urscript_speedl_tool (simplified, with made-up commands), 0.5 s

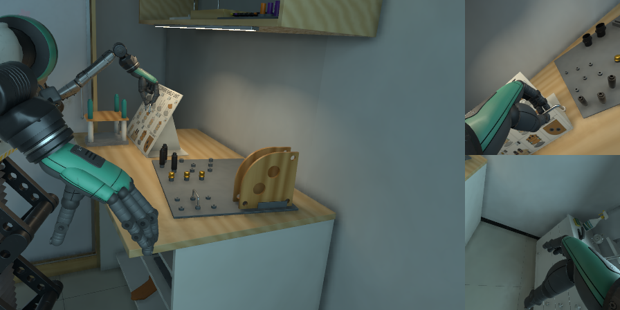R -151 268 460, 0 100 0, 99 0 12, 96, tips 15 -12 123, 21 106 124, 4 106 125, -13 107 122, -28 104 102. L -313 264 1516, 1 100 1, -91 2 -42, 2, tips 15 -39 124, 24 -56 125, 7 -56 125, -10 -42 56, -22 -41 51. Base. Camera 1303, 2 29 96, 100 -8 0

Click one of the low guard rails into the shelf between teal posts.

right: speedl(in_tool([0.000, 0.000, 0.000, 0.00, 0.00, 0.00]), a=5)
right: rq_move(0)
right: set_thumb([0.000, 0.000, 0.000])
right: set_index([0.000, 0.000, 0.000])
right: set_middle([0.000, 0.000, 0.000])
right: set_ring([0.000, 0.000, 0.000])
right: set_little([0.000, 0.000, 0.000])
left: speedl(in_tool([-0.225, 0.019, -0.048, -0.01, 0.00, -0.06]), a=5)
left: rq_move(255)
left: set_thumb([0.000, 0.000, 0.000])
left: set_index([0.000, 0.000, 0.000])
left: set_middle([0.000, 0.000, 0.000])
left: set_ring([0.000, 0.000, 0.000])
left: set_little([0.000, 0.000, 0.000])
set_base([0.000, 0.000, 0.000])
